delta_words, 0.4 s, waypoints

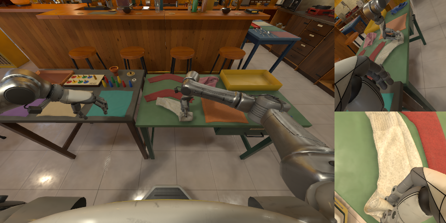R 118 570 451, 11 77 -63, -14 64 76, 2, tips 16 39 136, 26 56 136, 7 58 137, -11 51 130. L -342 414 329, 0 100 0, -87 0 -50, 69, tips 12 -8 134, 25 -94 135, 7 -93 135, -11 -94 131. Base. Head 0 50. Camera 1414, 0 77 64, 100 0 0

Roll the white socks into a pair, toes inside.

R left 2 down 8 away 9 tipnear 12 tipright 2 close 2t503525491i497489495m499492496r500500500 L right 0 tipaway 0 open 1t500500500i500500500m500500500r500500500 B500500500
